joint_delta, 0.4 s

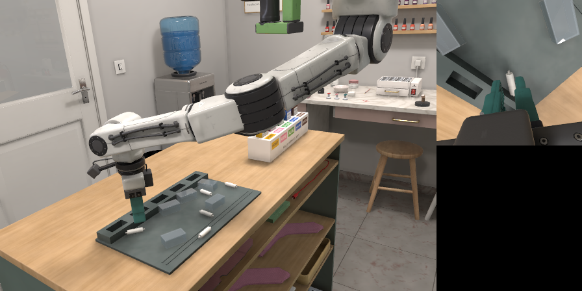R joints -97 78 99 65 -83 -77 143, 612 499 58, 0 -1 -100, -92 39 0, 19. Torso joints 526. Base. Camera -157 830 531, 74 -58 -35, -63 -77 -6

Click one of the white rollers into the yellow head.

R501494502497505505507500 B500500500
